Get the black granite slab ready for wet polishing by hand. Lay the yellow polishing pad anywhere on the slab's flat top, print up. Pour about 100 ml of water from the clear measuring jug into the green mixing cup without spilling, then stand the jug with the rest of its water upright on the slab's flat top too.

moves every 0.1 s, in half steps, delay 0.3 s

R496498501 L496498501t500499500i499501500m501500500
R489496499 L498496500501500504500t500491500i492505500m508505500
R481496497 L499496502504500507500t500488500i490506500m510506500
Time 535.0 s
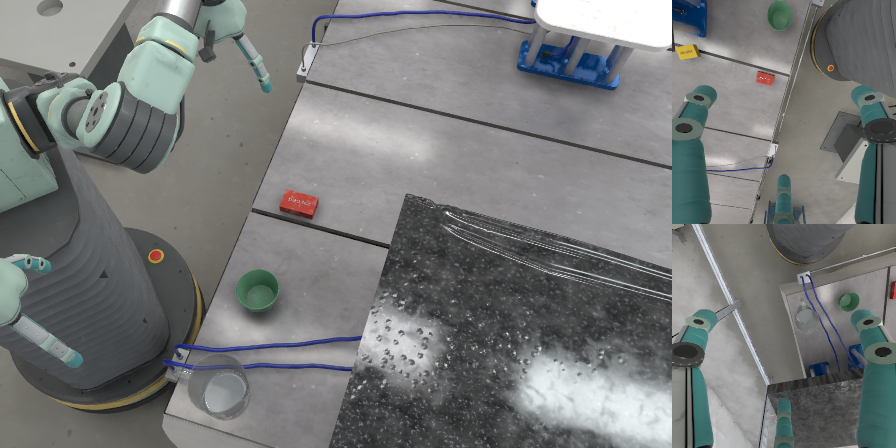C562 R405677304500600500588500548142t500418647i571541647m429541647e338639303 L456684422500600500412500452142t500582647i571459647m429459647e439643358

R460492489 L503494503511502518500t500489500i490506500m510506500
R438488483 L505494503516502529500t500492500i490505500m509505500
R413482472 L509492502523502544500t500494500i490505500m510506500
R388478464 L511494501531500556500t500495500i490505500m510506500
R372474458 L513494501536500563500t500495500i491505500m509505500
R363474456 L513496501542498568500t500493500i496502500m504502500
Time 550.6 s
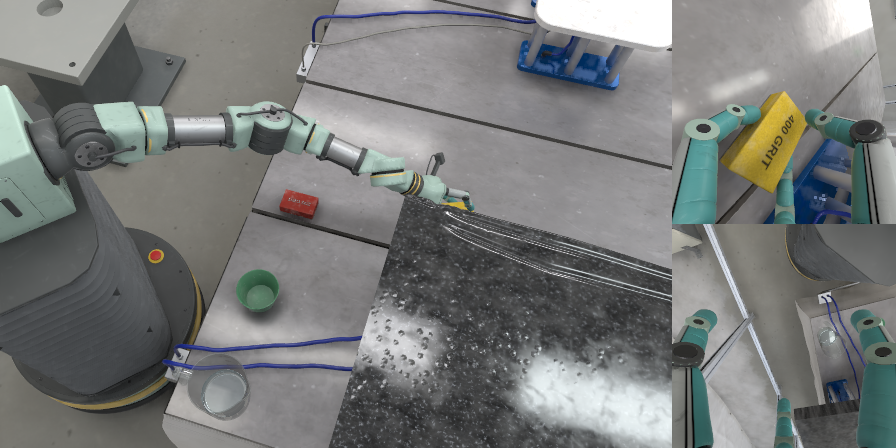C562 R364691291500600500588500548142t500418647i571541647m429541647e298656290 L580803420578562493562421495056t500534647i533483647m467483647e467749440

hold
R496494501 L496492501i475504493m524504493
R496482501e504484499 L496480501m525505493e500488494
R496464501e504466499 L496460501i474504492m526505493e501470496
R496444501e505448503 L496440499i473504492m526505492e500450498
R496432501e507440504 L494430500m527505492e500442502
R496432501e507438504 L494430501i472504491e500440500
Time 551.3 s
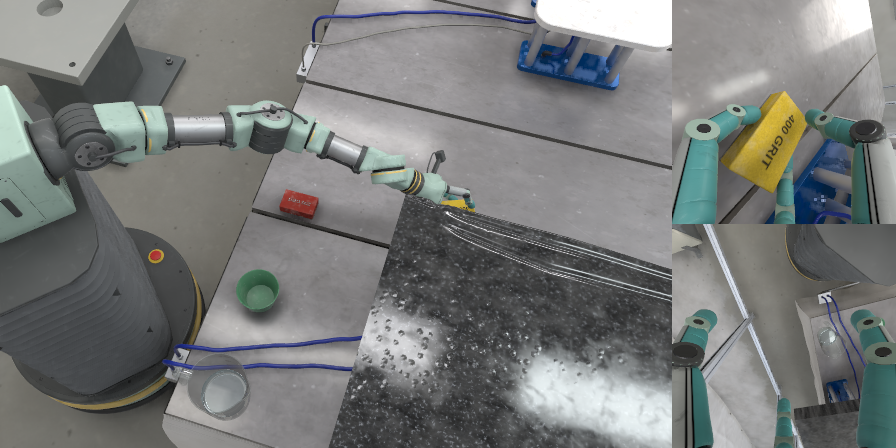C562 R364689290500600500588500548142t500418647i571541647m429541647e298654290 L580802421578562493562421495056t500534647i533483647m467483647e467747440

R498436500e507440502 L496432501m528505491e501442498
R498440500e504442501 L496438501i471504491m529505491e501444496
R498444500e504444499 L496442501i470504490e500446494
R496452501e502450493 L496450501m530505490e500452490
R496468501e502466491 L496464501i469504490e499468488
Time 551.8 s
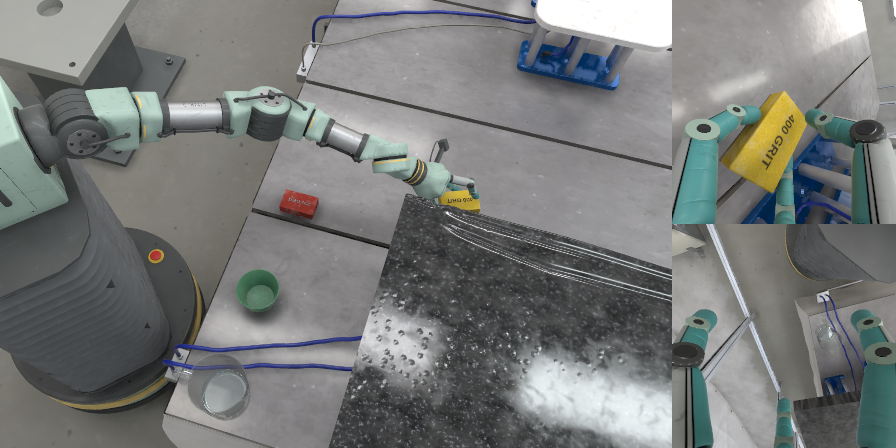C562 R364677290500600500588500548142t500418647i571541647m429541647e298642291 L580789421578562493561421495056t500534647i533483647m467483647e467735441

Li469504489m531505490
Li468504489m532505489
Li467504489
Li467504488
Li466504488m533505488
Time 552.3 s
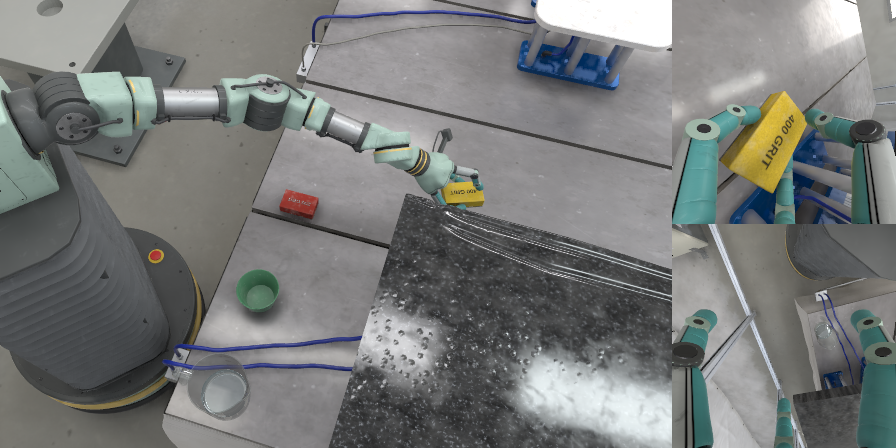C562 R364670290500600500588500548142t500418647i571541647m429541647e298636290 L580782421578562493561421495056t500534647i533483647m467483647e467728440

Lm534505488
Li465505487
L496492501500498500500m535505487
L498482499500496500500i464505487
L500464498500490500500i464505486m536505486
L501436498500482500500i463505486
L505410495500474500500i463505485m537505486
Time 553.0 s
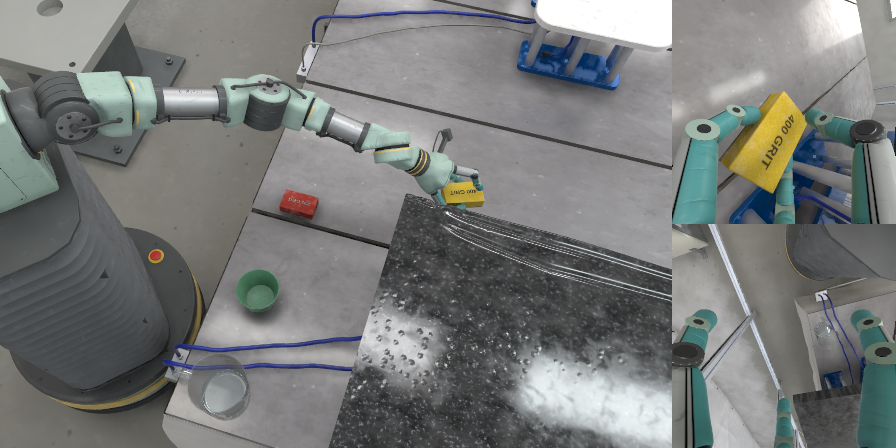C562 R364670290500600500588500548142t500418647i571541647m429541647e298636290 L580782421578562494562421495056t500534647i533483647m467483647e467728440

L511382493500466500500i462505485m537506485
L511370493500462498500m538506485e526444473
L509378494500464498500i461506484
L506394492500468500500m539506484e522458457
L504408491500472500500i460506484e522458455
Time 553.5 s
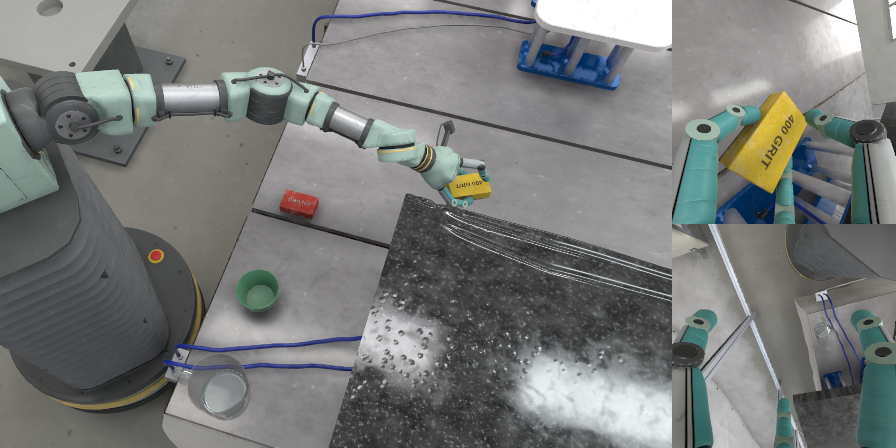C562 R364670290500600500588500548142t500418647i571541647m429541647e298636290 L581770420578562503562421503056t500534647i533483647m468483647e468722440

L500416485500474500500i460506483m540506483e522450455
L495420481500476500500i459506483e520444458
L492422475500476500500i459506482m540507483e517442454
L489424472500478500500i458506482m541507482e517444452
L482426461500476500500e514442449
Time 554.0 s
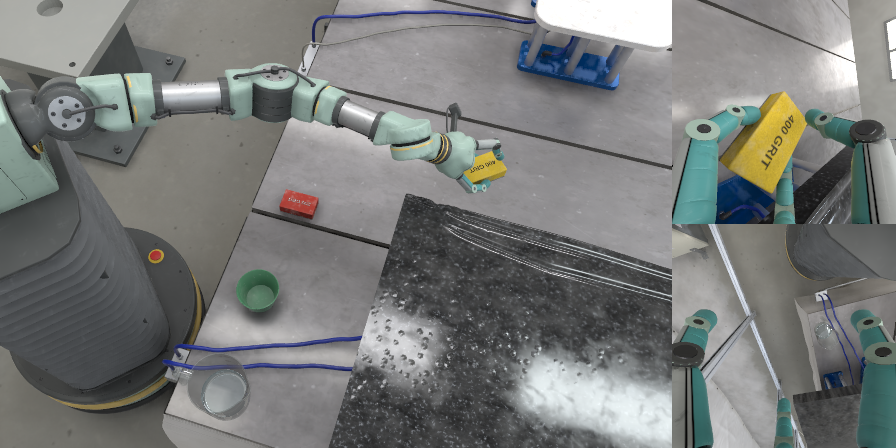C562 R364670290500600500588500548142t500418647i571541647m429541647e298636290 L583750418576562521560421516056t500534647i533483647m468482647e473712433

L472430445500476500500i457506481e514442447
Re506502499 L462434429500476498500m542507481e510442442
L449444412501478498500e507442438
L438458400502482500500e504448441
L430476392502486500500i457506480e504460441
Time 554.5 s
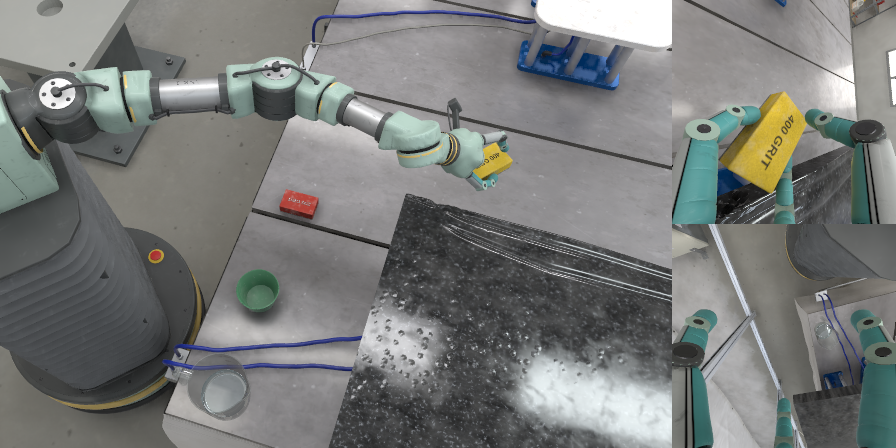C562 R364670290500600500588500548142t500418647i571541647m429541647e298635290 L580735410571562533556422527056t500534647i532482647m468482647e476698423

L425490389500490500500e502464442
L422498387500492500500e501470438
R497498503 L422502386500492500500e498466426
L422502386500492502500m543507480e494464417
L422504386500492502500e490466410
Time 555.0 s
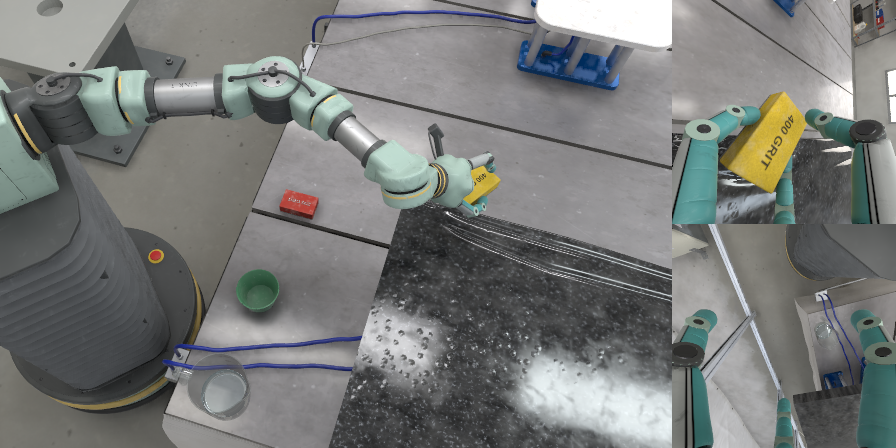C562 R364670290500600500588500548142t500418647i571541647m429541647e298636290 L568730390568561541552421532056t500534647i532482647m468482647e477690413

L422504387500492500500e489478406
L422504387500492500500
L425506389i456505480
L428510392500494502500m543506480
L438520410
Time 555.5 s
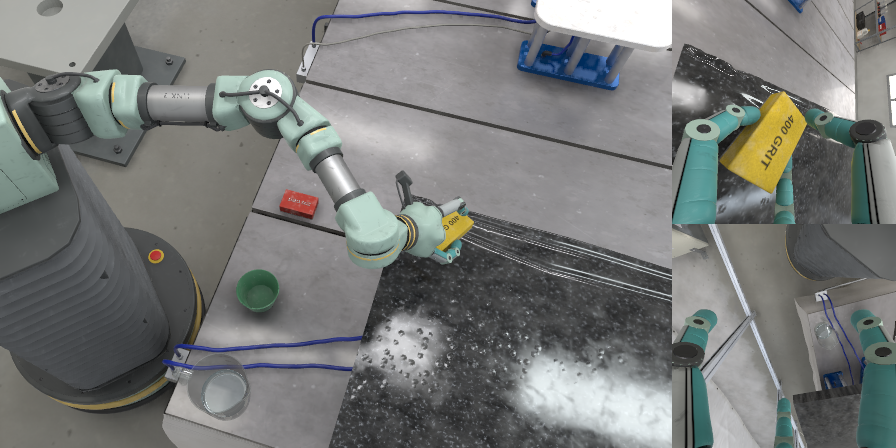C562 R364670290500600500588500548142t500418647i571541647m429541647e298636290 L554731367565561545550421535056t500534647i532482647m468482647e475684397

L452528434500496500500e481508424
L469536460
L483538480
L490536492
L493532498
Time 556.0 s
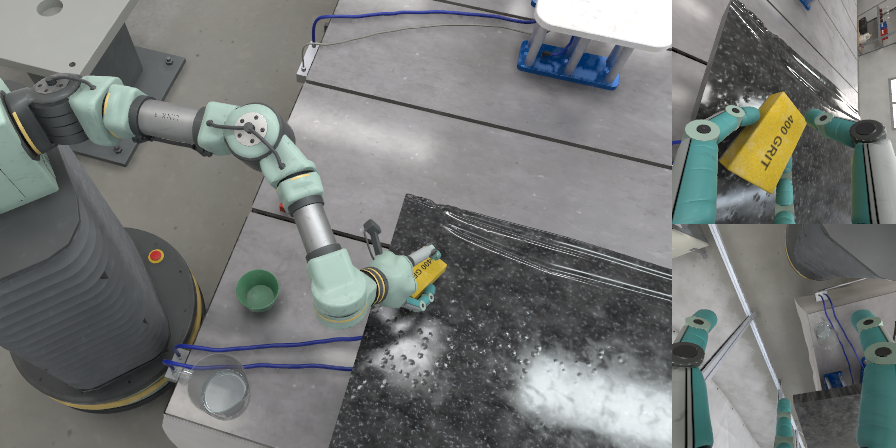C562 R364670290500600500588500548142t500418647i571541647m429541647e298635290 L541735349563561547549421536056t500534647i532482647m468482647e472684382

L496520501
hold
hold
Lm544506480
hold
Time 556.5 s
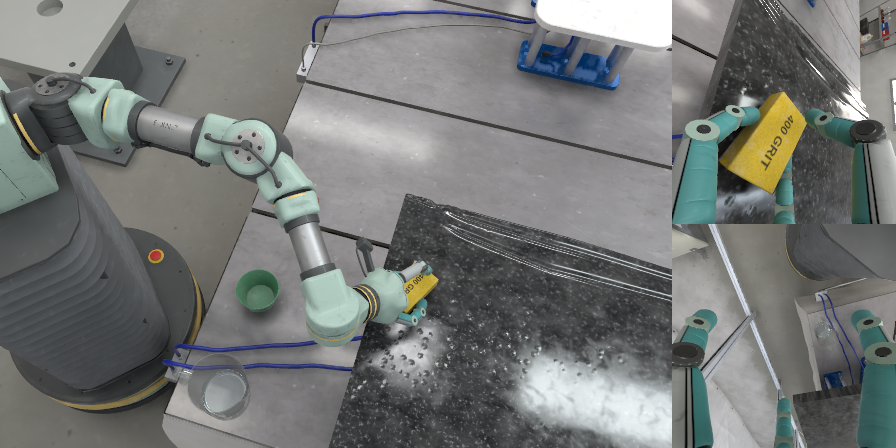C562 R364670291500600500588500548142t500418647i571541647m429541647e298635290 L540742347563561547549421537056t500534647i532482647m468482647e472687380

Lm544505480
Lt500508500i462501483m538501483
Lt500516500i469496487m531497487
Lt500515500i470495488m529496488
L496496501i472496489m527497489
Li474497490m525498491
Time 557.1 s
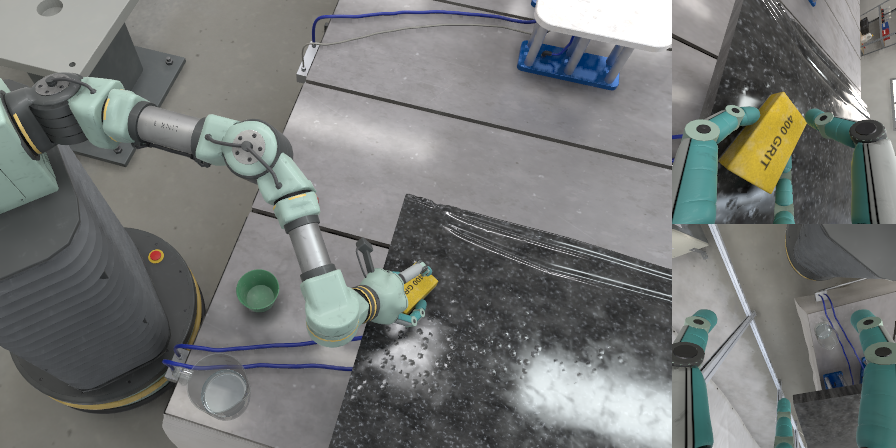C562 R364670290500600500588500548142t500418647i571541647m429541647e298636290 L540743347563561547549421537057t500535647i532481647m468481647e472687380

Li475497491m524498492
Li476497492m523497493
Li478497494m522497494
Li479497494m520497495
Li480496495m518497496
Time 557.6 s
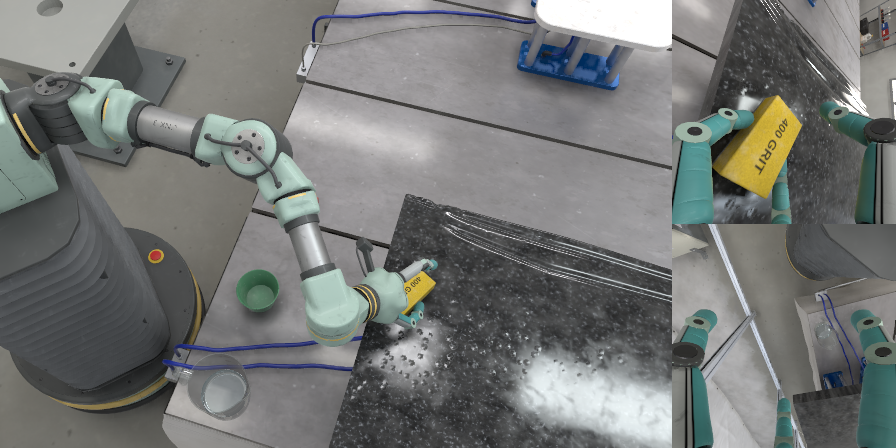C562 R364670291500600500588500548142t500418647i571541647m429541647e298636290 L540742347564561547549421537073t500550647i533474645m467474645e472687380

Li483499497m517497497
Li485499498m515497498
Li487499498m513498498
Li488499499m511498499
Li490499499m510498499
Li492499499m508498500
Li492496499m506498500
Li494496499m505498500
Li495496500m503498500
Li497496500m502499500
Li499497500m500499500
Li500498500m499499500
Li502498500m497499500
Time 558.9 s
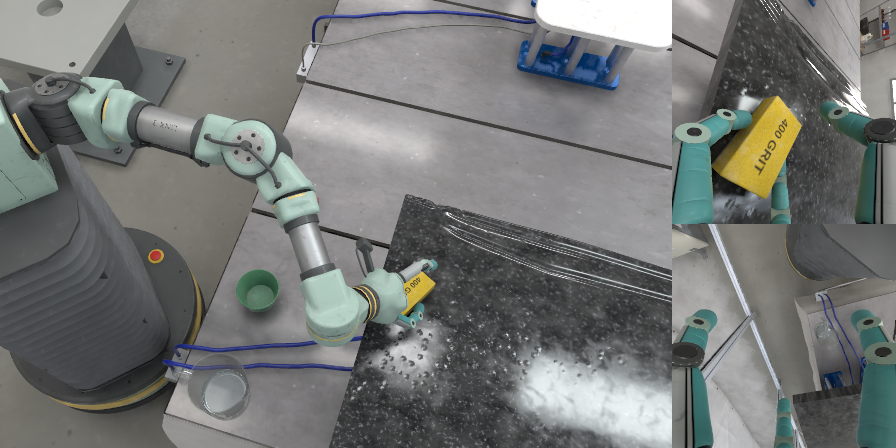C562 R364670290500600500588500548142t500418647i571541647m429541647e298636290 L540742347563561547549421537076t500550647i534472646m465472646e472687380

Li504498501m497500500
Li505499501m496500500
Li507499501m495501500
Li507498501m495501500
Li508499500m495502500
Li508500500
Li508500500
Li506500500
